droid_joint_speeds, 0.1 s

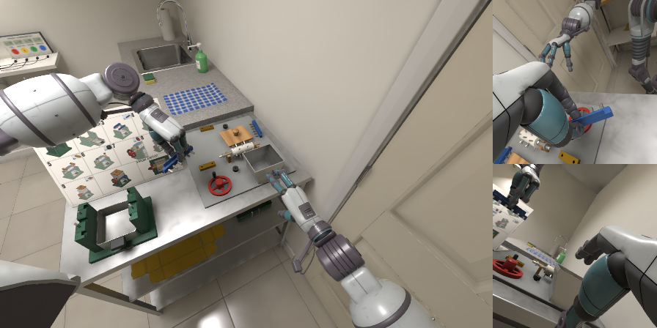R joints -4 36 -28 131 -7 -16 32, 480 -28 981, 63 44 -64, 53 36 77, 119, tips 21 -13 152, 30 129 154, 6 129 155. L joints 61 68 -57 105 117 -79 -73, 519 310 1073, -2 -6 -100, 24 97 -7, 0, tips 21 -44 153, 25 -70 155, 9 -56 78. Torso joints 568. Base. Camera 105 13 1546, 66 11 -75, 16 -99 0

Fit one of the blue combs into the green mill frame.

[0.00, 0.00, 0.00, 0.00, 0.00, 0.00, 0.00, 0.00, 0.000, 0.000, 0.000, 0.000, 0.000, 0.000, 0.000, 0.000, 0.000, -0.15, 0.31, 0.08, 0.04, 0.21, -0.39, -0.74, 1.00, 0.000, 0.000, 0.000, 0.000, 0.000, 0.000, 0.000, 0.000, 0.000, 0.000, 0.000, 0.000, 0.00]
